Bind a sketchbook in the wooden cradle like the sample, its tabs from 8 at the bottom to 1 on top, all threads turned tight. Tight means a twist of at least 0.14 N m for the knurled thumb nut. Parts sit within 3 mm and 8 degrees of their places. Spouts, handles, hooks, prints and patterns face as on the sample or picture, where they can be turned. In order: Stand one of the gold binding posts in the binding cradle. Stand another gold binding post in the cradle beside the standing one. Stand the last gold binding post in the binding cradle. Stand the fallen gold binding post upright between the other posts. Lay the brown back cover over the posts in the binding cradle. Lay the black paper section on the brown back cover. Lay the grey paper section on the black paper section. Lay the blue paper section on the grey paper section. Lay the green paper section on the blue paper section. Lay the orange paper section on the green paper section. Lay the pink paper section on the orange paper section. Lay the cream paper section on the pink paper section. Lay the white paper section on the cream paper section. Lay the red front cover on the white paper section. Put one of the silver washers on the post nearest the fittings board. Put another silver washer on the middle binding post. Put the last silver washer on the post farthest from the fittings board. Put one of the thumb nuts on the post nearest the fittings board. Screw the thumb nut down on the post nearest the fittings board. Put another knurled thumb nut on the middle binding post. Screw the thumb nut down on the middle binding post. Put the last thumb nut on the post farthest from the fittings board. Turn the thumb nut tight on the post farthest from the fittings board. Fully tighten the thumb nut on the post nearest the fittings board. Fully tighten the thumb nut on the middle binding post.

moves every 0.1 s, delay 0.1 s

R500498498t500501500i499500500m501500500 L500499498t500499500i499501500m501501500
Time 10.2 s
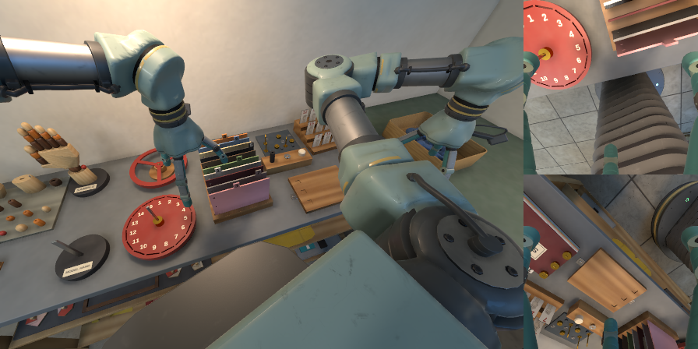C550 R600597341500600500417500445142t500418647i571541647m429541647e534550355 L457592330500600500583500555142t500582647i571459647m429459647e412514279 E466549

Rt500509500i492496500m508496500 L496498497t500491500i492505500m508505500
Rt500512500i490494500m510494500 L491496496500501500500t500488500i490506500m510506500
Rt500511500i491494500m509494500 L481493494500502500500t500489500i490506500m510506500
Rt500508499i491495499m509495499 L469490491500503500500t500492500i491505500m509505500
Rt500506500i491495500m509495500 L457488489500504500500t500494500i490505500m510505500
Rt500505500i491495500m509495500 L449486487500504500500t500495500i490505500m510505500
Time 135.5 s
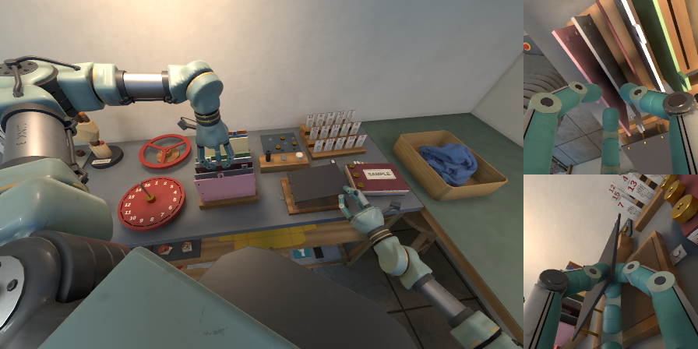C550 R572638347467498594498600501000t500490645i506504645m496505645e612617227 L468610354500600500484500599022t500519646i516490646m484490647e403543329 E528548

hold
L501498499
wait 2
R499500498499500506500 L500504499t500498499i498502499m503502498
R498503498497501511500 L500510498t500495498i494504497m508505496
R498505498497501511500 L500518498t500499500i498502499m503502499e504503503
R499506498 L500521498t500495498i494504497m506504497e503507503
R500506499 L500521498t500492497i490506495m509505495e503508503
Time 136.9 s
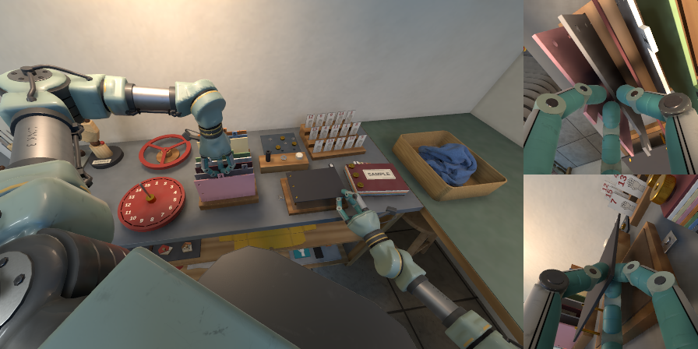C550 R571643347468498595487599498000t500490645i506503645m496505645e611618229 L469620354501600500485500599010t500517647i514492647m494498640e404547330 E528548

R499506500 Lm484489510
Lm482488511
Lm479486511
Lm477485512
Lm475484512
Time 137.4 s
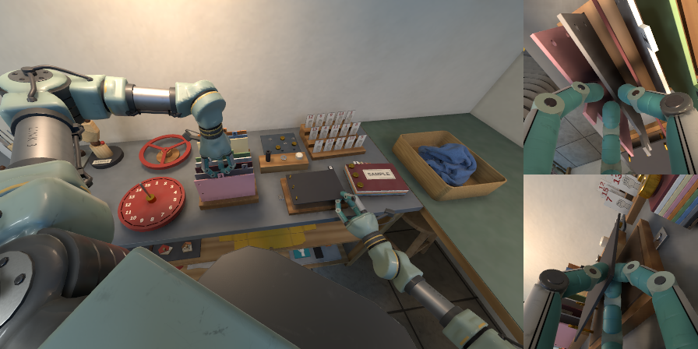C549 R571645347468498595487599498000t500490645i506503645m496505645e610618230 L469620355501600501484499599011t500517647i515492647m494497640e403547331 E528548

R500499500 Lm473483512
Lm471483512
Lm469483513
L499505499t500502500i501499500m466483512
L499500499i502499499m465483511
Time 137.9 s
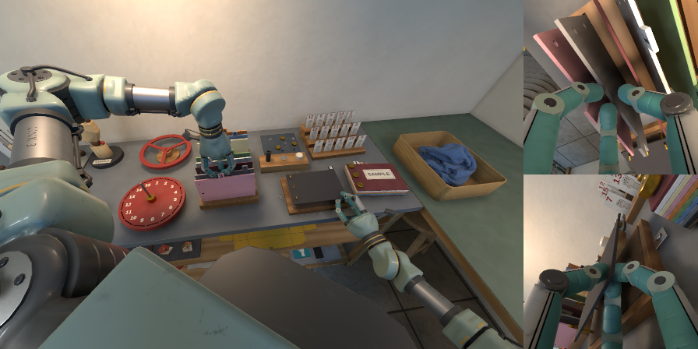C549 R571645347468498595487599498000t500490645i506503645m496505645e610618231 L469619355501600500484500599014t500517647i515491647m493493642e403547331 E528548

L500492499m464484510
L501479499m491498501
L501469497m511506497
Rm530480470 L500471496m519510495
L500479497m516508495
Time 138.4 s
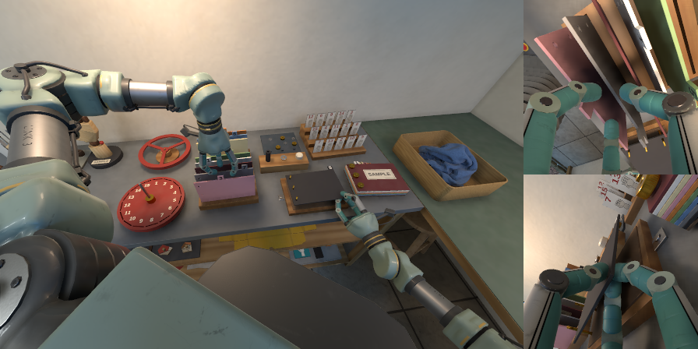C550 R571645347468498595487599498000t500490645i506503645m496505645e610618229 L468615354500600500484500599035t500519647i517490646m466482651e403545329 E528548

L500488499i500500501m510505497
hold
hold
hold
Lm501501500
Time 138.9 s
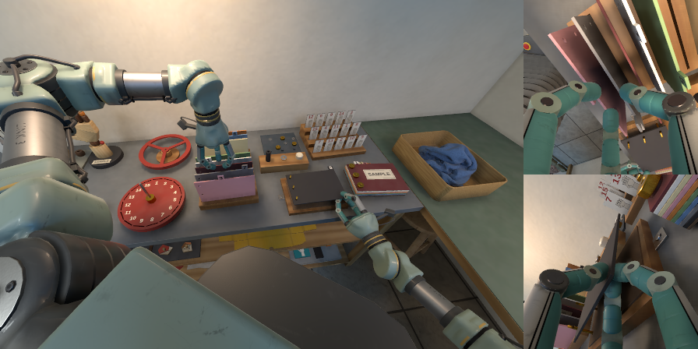C550 R571645347468498595487599498000t500490645i506503645m496505645e610618230 L468610354500600500484500599024t500519647i517490647m482490647e403543329 E528548

L501499498t500499500i498501499m502501499
L505504498t500496498i494503497m506503497
L509510499t500499500i499501500m501501500
L510517499t500497499i496502498m504502498
L507522499t500495498i494504497m506504497
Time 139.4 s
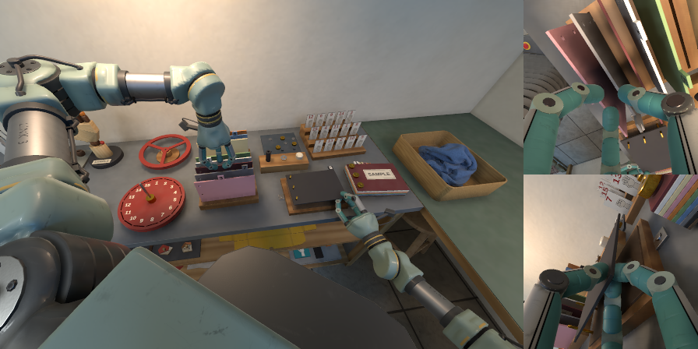C550 R571645347468498595487599498000t500490645i506503645m496505645e610618230 L470612354500600500484500599017t500517646i514492646m486492646e405544331 E528548

L504522498t500501501i501499501m499499501
L501519498
L500514498501500500500
L500510498m498499501
hold
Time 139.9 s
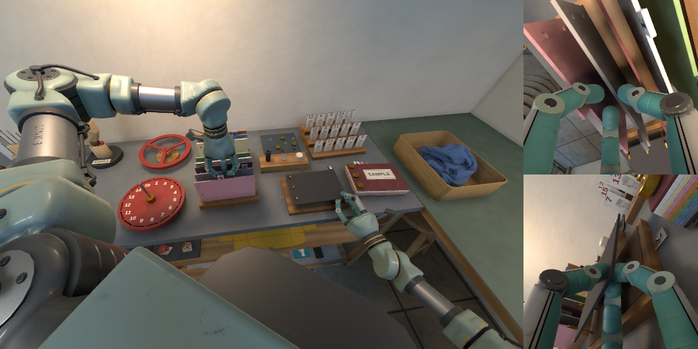C550 R571645347468498595487599498000t500490645i506503645m496505645e610618229 L471621354500600500484500599019t500518647i515491647m485491647e406548332 E528548

L500502499
hold
L500499499
hold
hold
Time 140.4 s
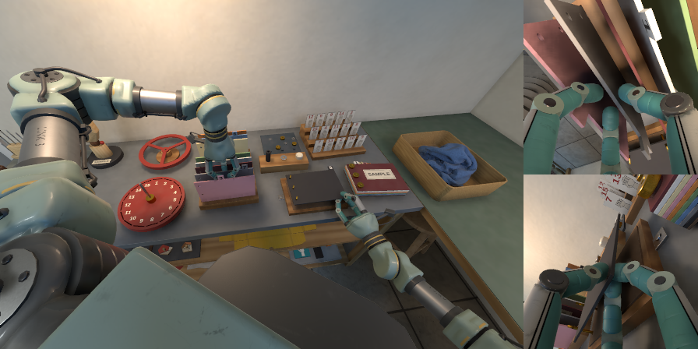C550 R571645347468498595487599498000t500490645i506503645m496505645e610618229 L471622354500600500484500599019t500518647i515491647m485491647e406548332 E528548

R500499499501499497500 Lt500494500i495503500m504503500
R500500499502499494500
R500501499502499491500 Lt500494500m505503500
R499501499502500491500 Lt500494500i495503500m505502500
R499500499501500493500 Lt500498500i495503500m505503500
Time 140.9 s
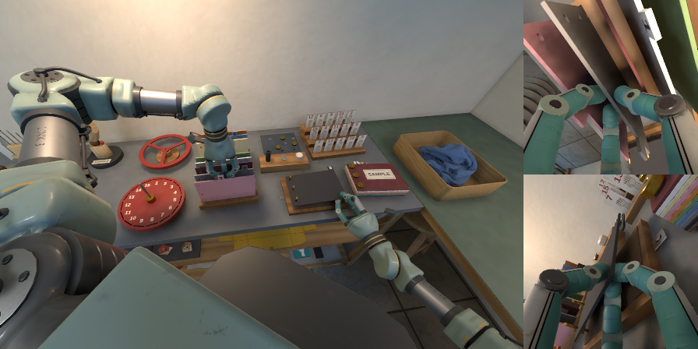C550 R571646347467498594493600499000t500490645i506503645m496505645e611617230 L471622354500600500484500599010t500512647i511493647m488494647e406548332 E528548

R499499499501500495500 Lt500500499i499501499m505503499
R499499499 Lm506504499
Lt500491496i492505495m507505495
Lt500480490i479513486m520512485
Lt500471482i468519473m529518472
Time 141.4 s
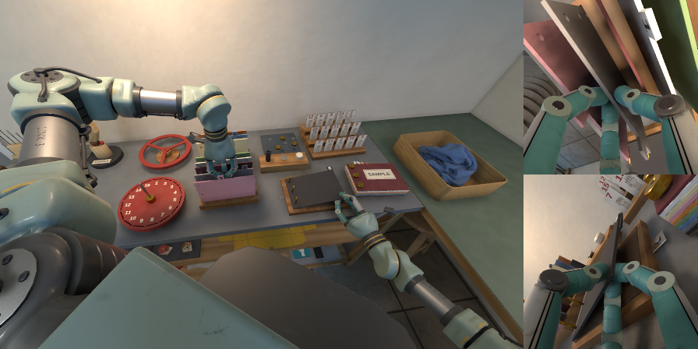C550 R571646347467500594501600500000t500490645i506503645m496505645e610618230 L471622354500600500484500599004t500512647i508495646m494495647e406548332 E528548

Lt500470480i468520470m532520469
hold
hold
R501498499497501498500t500520487i476486480m524484479 L500494498
R502498498493501497500t500507496i491495494m509494494 L501489499
R506498496488500496500t500499500i501500500m499500500 L504479499
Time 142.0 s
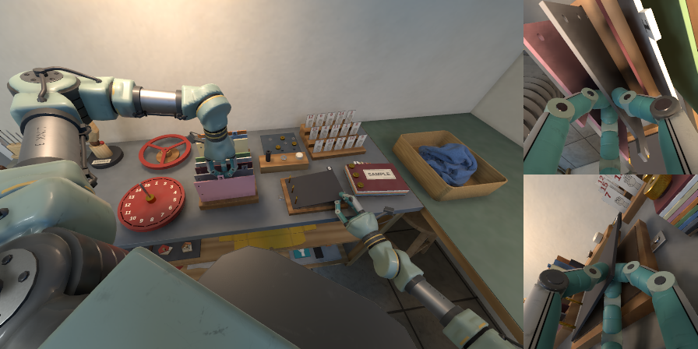C550 R571647347468502595502600499000t500490645i506504645m496505645e610618229 L471621354500600500484500599000t500509646i505495645m495495646e406548332 E528548

R510499493486500495500t500498500i502501500m498501500 L510470500
R518500489490499496500t500497500i502501500m498502500 L520460502e517479508
R524501486t500497499i503501499m498502499 L529454504e527474512
R523496487500499500500t500490500i510505500m489506500 L538451506i469520470
R516488491505499502500t500493501i509505501m486505500 L544450507
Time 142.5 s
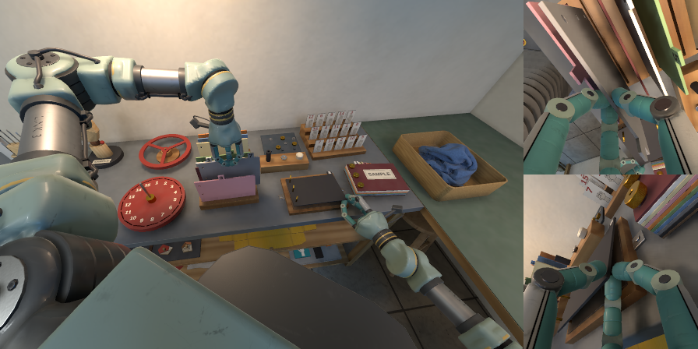C550 R577647344467517593507599485008t500486645i509506645m493507646e614617224 L478607355500600500484500599000t500509646i505495645m495495646e410542334 E528548

R508476494510498505500m489503501 L546450507499500500500
R503467494515496506500m492501501 L546452506498499500500
R495465493518495508500m498500500 L542456504495498499500
R488468492520494508500m501500500 L538461501491497498500
R480472491521494509500 L533468499486495497500
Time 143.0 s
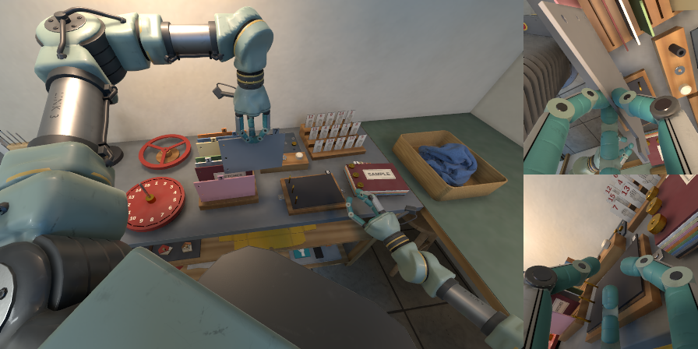C550 R579637341463498593500600502027t500479647i518510646m480511646e621608226 L497588358500600497483503598000t500509646i505495645m495495646e427530339 E528548

R475474492522494508500 L529473497482494497500
R472477492521495508500 L526477496479493496500
R471477493521495508500 L525479495478493496500
R471478492521495509500 L524483495478492496500
R472477492521495509500 L524487494478492496500
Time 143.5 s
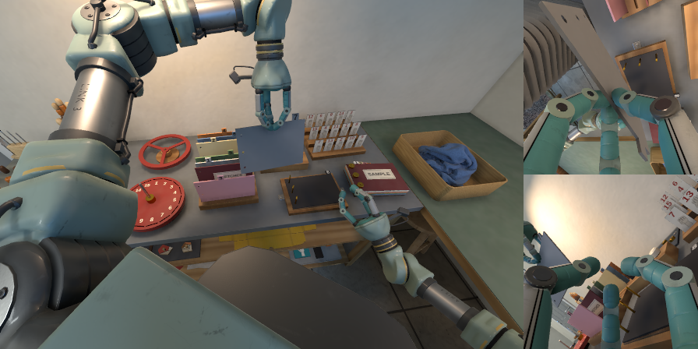C550 R567625338458462583485593535026t500479647i518510646m482511646e613614230 L510577356507594466474534590000t500509646i505495645m495495646e444527342 E528548

R472477492521494509500 L524492494478492496500
R472477493521495508500 L523497494478493496500
R472477494521495508500 L521502494479493497500
R473477495520495508500 L519504494482494497500
R475476499516496506500 L515504495486495498500
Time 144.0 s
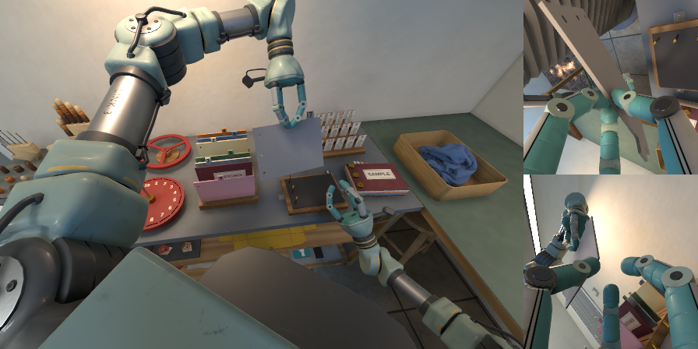C550 R556615335459435564471576559026t500479647i518510646m482511646e601621238 L520576354516579440468561572000t500509646i505495645m495495646e455533344 E528548

R479476503512497505500 L510502496491497498500
R485479506 L505501496495498499500
R490484506
hold
R498495501 L500499498
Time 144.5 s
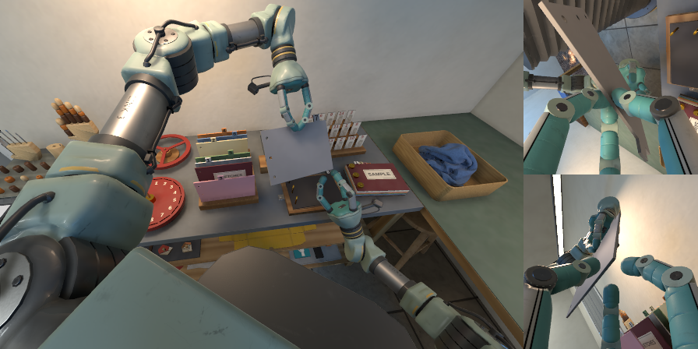C550 R550608337460427555466568565026t500479647i518510646m482511646e596622243 L523576353519573435466568566000t500509646i505495645m495495646e458536344 E528548

hold
hold
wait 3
L499499497
L499499496
hold
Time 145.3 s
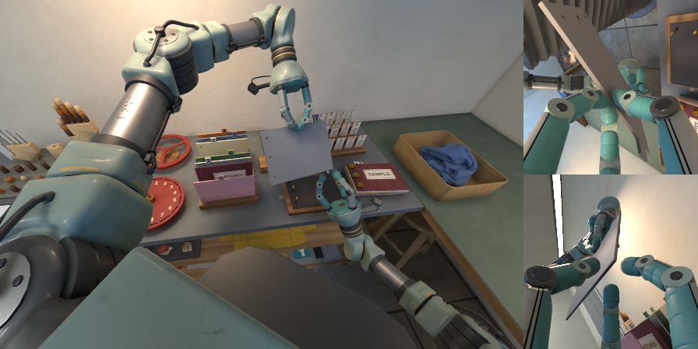C550 R550607337460427555466568565026t500479647i518510646m482511646e596622244 L523576353519573435466568566000t500509646i505495645m495495646e458536344 E528548

hold
hold
R496493503501500500500t500505500i497498500m503498500
R493489507502499501500i496498500
R491485510t500505500m504497500
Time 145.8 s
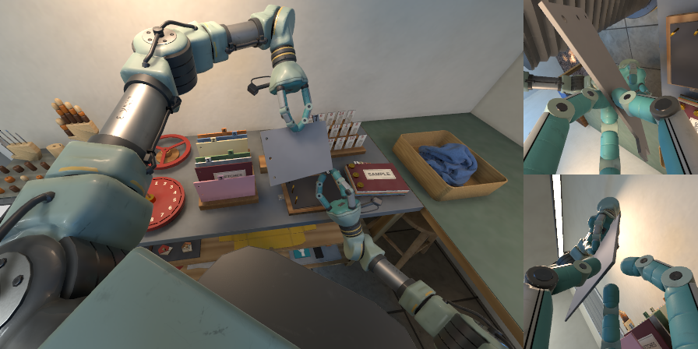C550 R549606338460427555466567566023t500481647i517510646m483510646e596621244 L523577352519573435466568566000t500509646i505495645m495495646e457536344 E528548

R492485510t500505500i496498500m504497500
R495489506t500505500i496498500m504498500
R497493502t500505500i496498500m504498500
R499496500t500505500i496498500m504498500
Rt500505500i496497500m504497500
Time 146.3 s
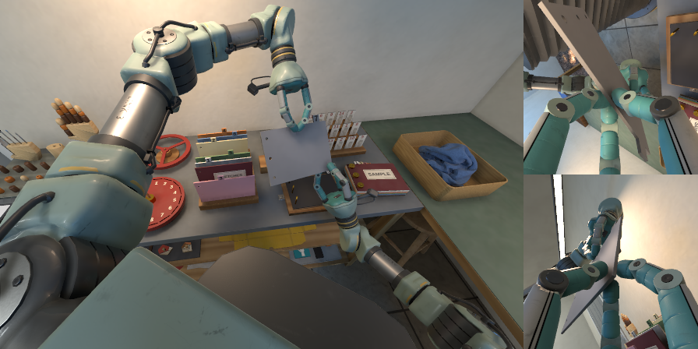C550 R547602341460426554465566566009t500489647i511507647m488507647e594620248 L523577352519573435466568566000t500509646i505495645m495495646e458536344 E528548

Rt500500499i500499500m504497500
Rt500499499m505497499
Ri501500499m505496499
Rm505496499
Rt500502499i498499499m501498499
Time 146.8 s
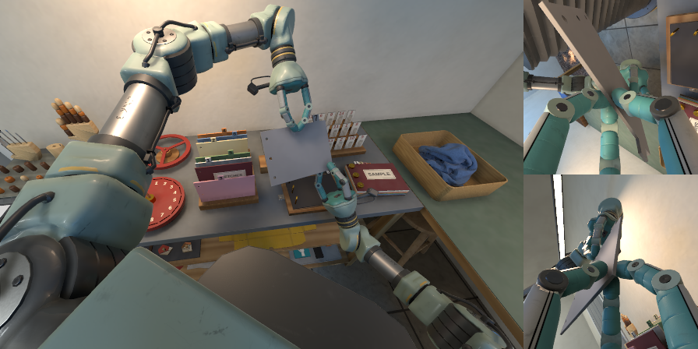C550 R546602341460426554465566566007t500488647i511506647m492505647e594620248 L523577352519573435466568566000t500509646i505495645m495495646e458536344 E528548

Rt500513493i485491491m514491490
Rt500523486i473484480m525485478 Lt500485491i483511487m518511487
R500499497t500529480i469481471m532480468 L500500497t500499500i499500500m501500500
R501501497t500527481m530481470 L500499498t500501500i501499500m499499500
R501502496i471483473 L499496500t500502500i502499500m498499500
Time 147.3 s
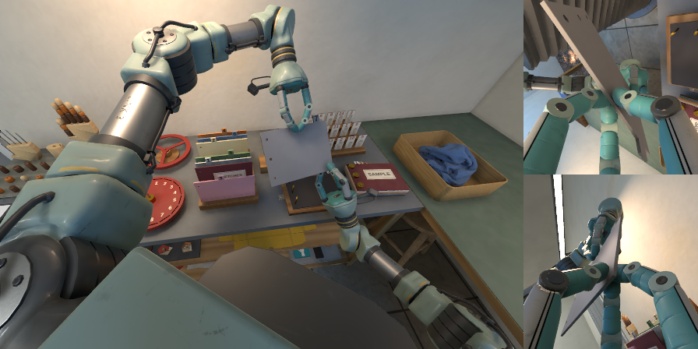C550 R546602341460426554465566566000t500490646i506504644m496504645e594620248 L523577352519573435466568566002t500511647i506494646m494494647e458536344 E528548

R503503497499501499500t500526482 L496493505501500500500t500503499i503499499m497499499
R505505498496501498500 L491490511502501500500t500507499i507497500m493497499
R510510499491502497500 L481493518505502501500t500509499i508497500m492497500
R516516500485504496500 L470498524509503501500t500505500i507497501
R522522502481505495500 L459506528513504502500
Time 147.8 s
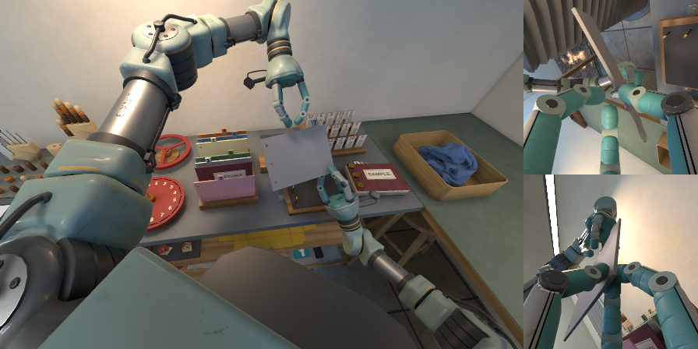C550 R549605341459430559468571562000t500491645i506504644m496505645e596620246 L519575357518575437467565568018t500519646i513491646m487491646e458534344 E528548

R524525503478506494500 L451513530516505503500
R524526503477506494500 L446518532518506503500m499500500
R524527503476506493500 L443521533519507503500i501500500m499500500
R525527504476506493500 L442522533519507503500
R525526504477506493500 L442522533519507504500
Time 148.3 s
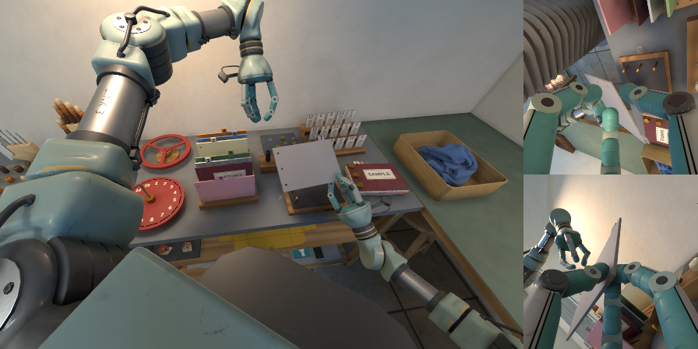C550 R559617343461457581480590538000t500491645i506504644m496505645e607617236 L497582372511589455471546584022t500519647i516490646m484491646e448531343 E528548

R525526504477506494500 L443522533519506504500
R524526504477506494500 L443521533520506503500
R522526503479505495500 L443521533520506503500
R517526503483504495500 L443522532519507503500
R512524501488502497500 L448524530518506503500
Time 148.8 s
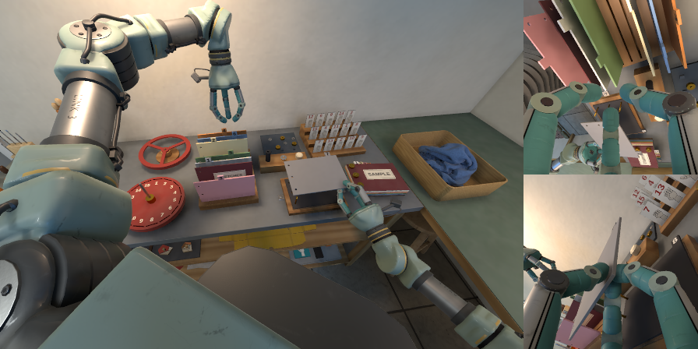C550 R569630346465489593490599508000t500491645i506504644m496505645e614614229 L473592388504598481478520596022t500519647i516490646m484491646e432533341 E528548

R506519501 L455527525515505503500
R503512500 L467530519512504502500
R500505499 L480532511
L490528505504501501500
L496522501
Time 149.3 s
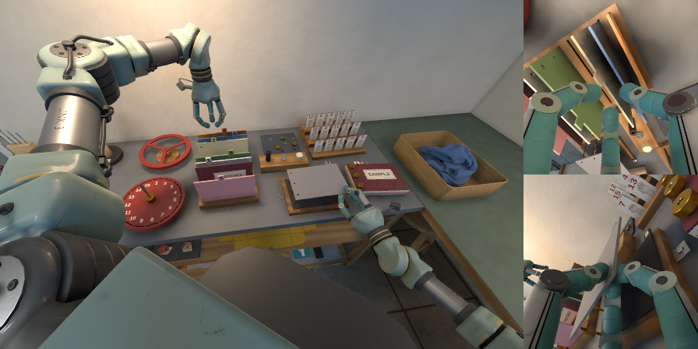C550 R571638347466497594492600500000t500491645i506504644m496505645e615614229 L457606398501600498484502599022t500519647i516490646m484491646e420541338 E528548

L499513499
L500506498501500500500
hold
hold
hold
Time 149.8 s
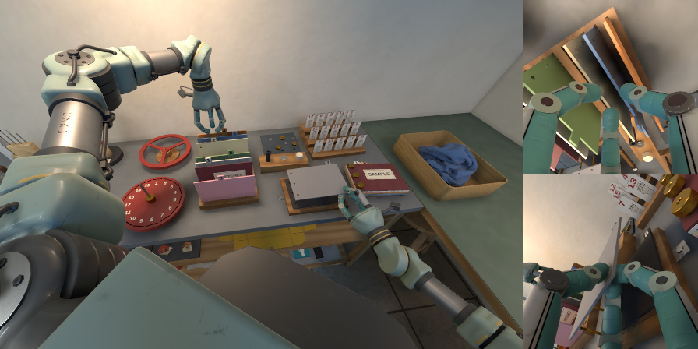C550 R571638347466497594492600500000t500491645i506504644m496505645e615614229 L456610398500600500484500599022t500519647i516490646m484491646e419543338 E528548

hold
hold
L501498498
L501497499
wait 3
R499501499500501501500 L501505498t500498500i498501500m502501500
R498503499 L501511498t500496498i496503498m505503498
R498505499499501501500 L501519497t500498500i499501500m502501500
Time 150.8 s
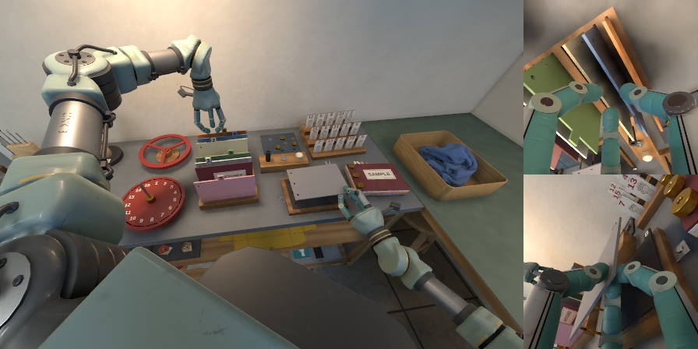C550 R571638347467497594492600500000t500491645i506504644m496505645e614614229 L457610399500600500484500599022t500519646i516490646m484491646e420543338 E528548

R499505499 L501522498t500496498i495503497m506503497
R500506499 L500521498t500500501i501500501m499499501
R500507499 L500517498t500497499i496502499m504503498
R500507499 L500513498t500494498i492504497m508505496
R500508498 L501509498t500502501i502499501m498499501
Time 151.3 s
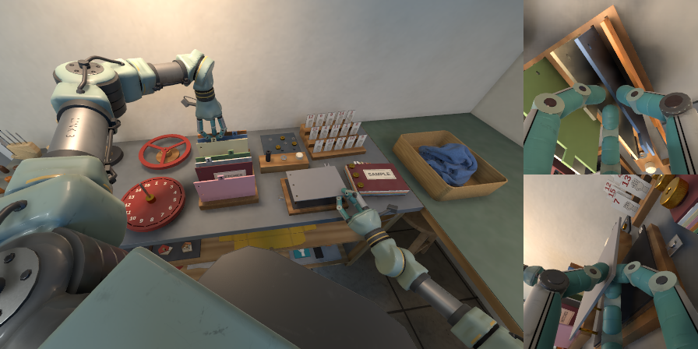C550 R571641347467498595491600499000t500491645i506504644m496505645e613615230 L457619398500600500484501599014t500515646i513493645m488493645e420548339 E528548

R500508498 L500505498i504498502
R500508499 Lt500505502i507497503m492496504
R500505499 Lt500502501i503498502m496498502
hold
hold
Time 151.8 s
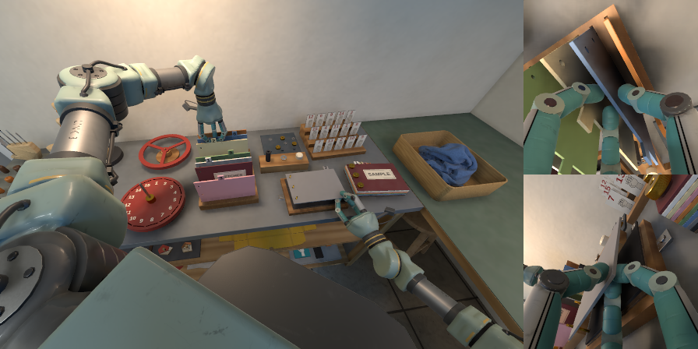C550 R571645347467498595491600499000t500491645i506504644m496505645e612615231 L457622398500600500484500599018t500517647i514492646m485492647e420549339 E528548

hold
R500498499501500497500 Lt500496500i496502500m503502500
R500499499502500494500 Lt500494500i495503500m505503500
R499499499502500492500 Li495503500
R499499499502500492500 Lt500494499i495503499m505503499
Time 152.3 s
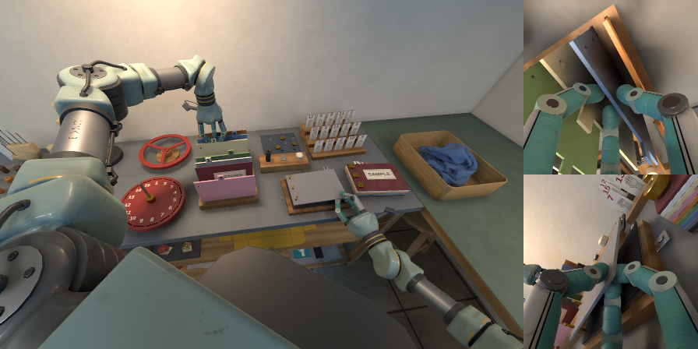C550 R571645347467498594494600500000t500491645i506504644m496505645e612615231 L457622398500600500484500599013t500514647i513492647m487493647e420549339 E528548

R499499498501500493500 Lt500494499i495503499m505503499
R499499498501500495500 Lt500499499i495504499m501501499
Li495504500
Lt500497499i498502499m502502499
R500498499 Lt500485493i487509490m515509491
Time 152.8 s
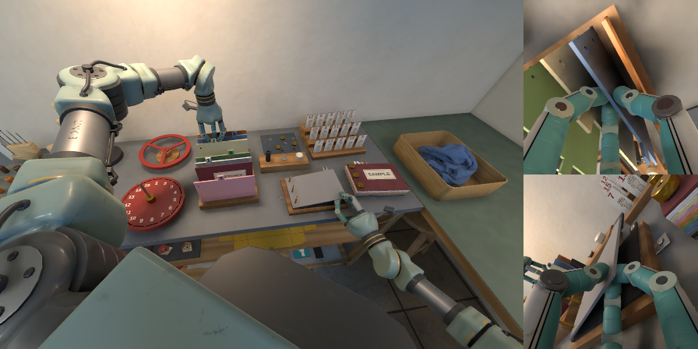C550 R571646347467500594504600501000t500491645i506504644m496505645e612616231 L457622398500600500484500599006t500512647i507495648m491494647e420549339 E528548

Lt500475485i476515478m527516479
Lt500470479i468520469m532520470
Li470520470
R501498499499500499500t500515491i483489487m518488486 L501495498m530519471
R502498499495500498500t500501499i498499499m502499499 L501489498t500472481i469519470
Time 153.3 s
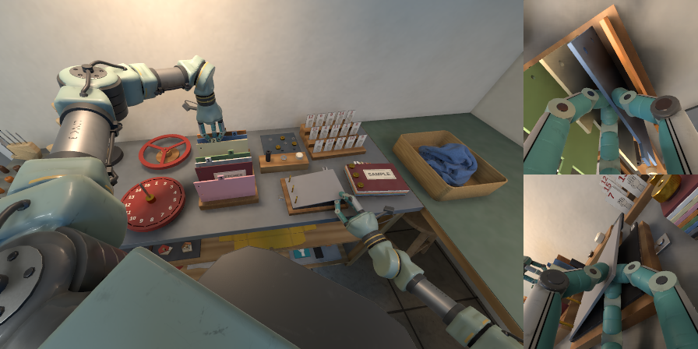C550 R570646347467500594504600501000t500491645i506504644m496505645e612616231 L457622398500600500484500599000t500509646i505495646m495495645e420549339 E528548

R503498498492501497500t500499500i501501500m499501500 L501481498
R504498496490500497500t500498500i502501500m498501500 L500473498
R504498495490500496500t500497500i503501500m497502500e486520482 L500468498
R509499493491499497500t500493500i506503500m491505500e486520481 L501462498
R516501489494500498500t500491500i509504501m490505500e507498490 L502453499t500473481
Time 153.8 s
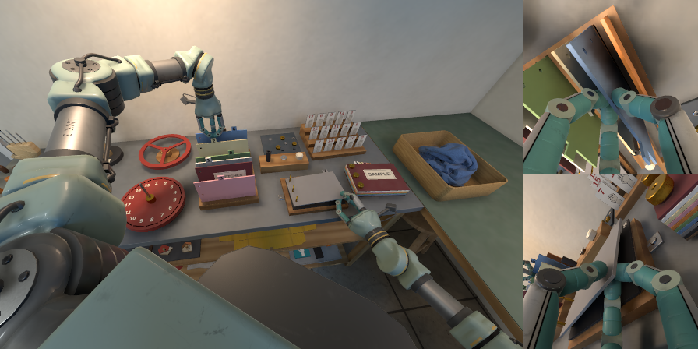C550 R572646347468511594508599491006t500487646i508506645m493506646e611618227 L457615398500600500484500599000t500509646i505495646m495495645e419545338 E528548

R523500487t500494501i509504502m489505501e530470502 L505445500
R521494489502499500500m491504501e536460509 L512439501
R514486491505499502500m493503501e528465510 L520438501
R507475493511497505500m496501501e520472510 L529439502
R502467493515496507500t500499500m499499500 L535442500498500500500
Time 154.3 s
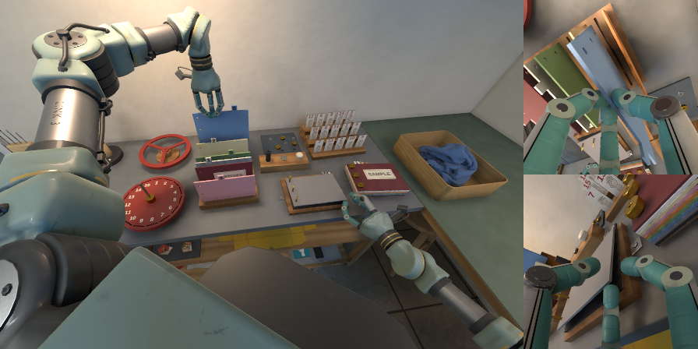C550 R579645343467515593509599488027t500479647i518510646m480512646e619611225 L460593399500600500484500599000t500509646i505495646m495495645e423534338 E528548

R495466492518494508500m502499500 L541449493495499500500
R487469492520494509500m503499500 L544459482491497499500
R480473492521494509500 L546471469486495498500
R475476492521494509500 L545481458482494497500
R473477492521494509500 L545487451479493496500
